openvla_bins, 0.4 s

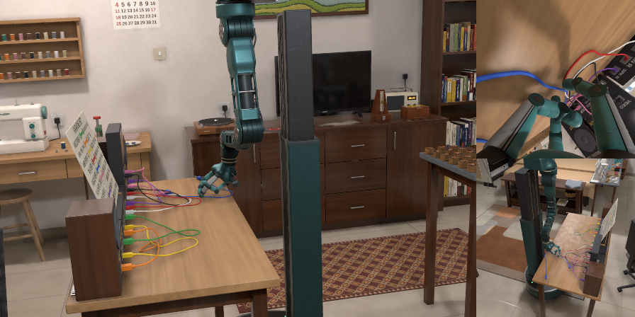R -133 141 2107, -66 75 4, -73 -62 -28, 32, tips 0 29 106, 19 11 152, -19 11 152. Base. Camera 628, -5 -97 -23

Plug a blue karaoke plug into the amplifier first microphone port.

128 129 128 128 128 128 40 128 128 128 121 125 129 135 124 128 128 128 128
